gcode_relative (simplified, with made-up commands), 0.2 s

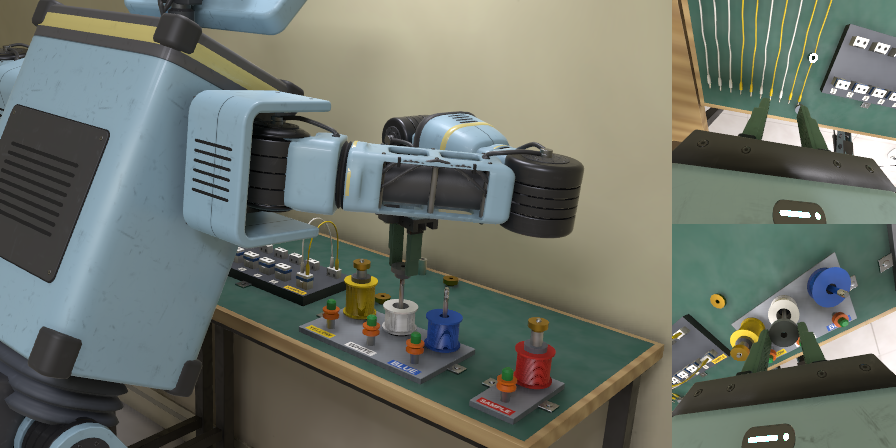R 389 -219 130, 1 0 -100, -33 -94 -1, 38. L 360 365 161, -1 0 -100, 0 -100 0, 39. Base. Camera -641 -1011 605, 70 64 -30, 68 -73 3

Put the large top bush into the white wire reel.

T1 G91 G1 X0.0 Y0.0 Z-8.2 A0.0 B0.0 C0.0 S27.8
